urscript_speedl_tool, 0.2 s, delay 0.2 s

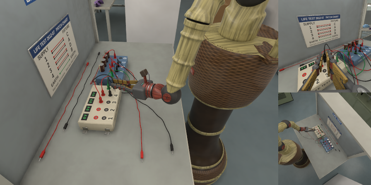R -107 536 636, -85 23 48, 51 9 86, 11. Base. Camera 730, 0 68 73, 100 0 0

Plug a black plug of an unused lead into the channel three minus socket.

speedl(in_tool([-0.103, -0.018, 0.067, 0.16, 0.22, -0.16]), a=5)
rq_move(255)
set_base([0.000, 0.000, 0.00])
